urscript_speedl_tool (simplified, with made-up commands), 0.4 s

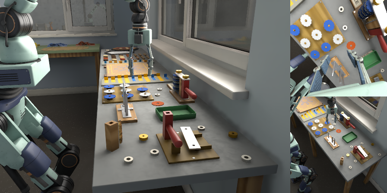R -23 242 1057, 0 100 0, 99 0 -15, 69. Base. Camera 384, 0 33 95, 100 1 0

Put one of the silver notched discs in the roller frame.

speedl(in_tool([0.124, 0.019, 0.159, 0.00, 0.00, -0.64]), a=5)
rq_move(128)
set_base([0.000, 0.000, 0.000])
